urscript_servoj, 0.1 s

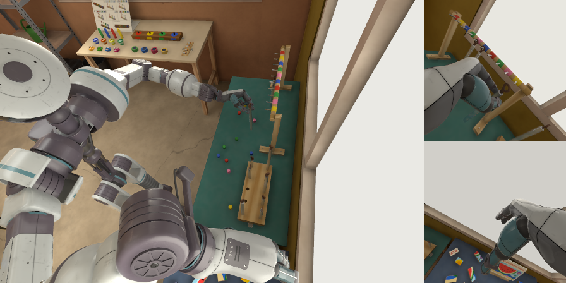R joints 112 49 -66 95 -105 96 -138, 710 -264 744, 0 0 -100, 100 0 0, 119, tips 21 -14 152, 30 130 154, 6 130 155. L joints -22 56 15 118 3 -23 133, 585 494 298, 76 -55 -34, -58 -81 0, 2, tips 21 -41 153, 25 -72 155, 9 -56 79. Torso joints 561. Base. Camera 717 -313 1253, -24 50 -83, 96 26 -13
servoj([1.9508, 0.8584, -1.1577, 1.6561, -1.8327, 1.6764, -2.4150]) # right
rq_move(0) # right
set_thumb([0.021, -0.014, 0.152]) # right
set_index([0.030, 0.130, 0.154]) # right
set_middle([0.006, 0.130, 0.155]) # right
servoj([-0.3799, 0.9859, 0.2599, 2.0628, 0.0541, -0.3981, 2.3273]) # left
rq_move(250) # left
set_thumb([0.021, -0.041, 0.153]) # left
set_index([0.025, -0.072, 0.155]) # left
set_middle([0.009, -0.056, 0.079]) # left
set_torso([0.561])
set_base([0.000, 0.000, 0.0000])

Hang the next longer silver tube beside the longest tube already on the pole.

servoj([1.9517, 0.8576, -1.1576, 1.6543, -1.8332, 1.6765, -2.4162]) # right
servoj([-0.3425, 0.9793, 0.2879, 1.9793, 0.0326, -0.4311, 2.3642]) # left
rq_move(255) # left
set_thumb([0.023, -0.051, 0.150]) # left
set_index([0.026, -0.063, 0.152]) # left
set_middle([0.009, -0.055, 0.079]) # left
set_base([0.000, 0.000, -0.0001])
